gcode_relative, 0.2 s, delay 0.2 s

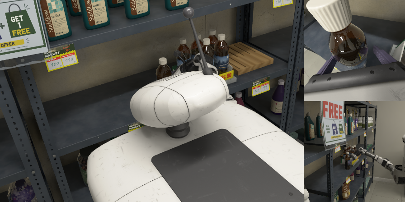R 875 -315 1090, 64 51 -57, 63 -78 1, 110. Base. Camera -370 279 1881, 78 -32 -54, -44 -89 -10

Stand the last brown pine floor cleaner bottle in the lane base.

G91 G1 X0.0 Y0.0 Z0.0 A0.0 B0.0 C0.0 S69.6
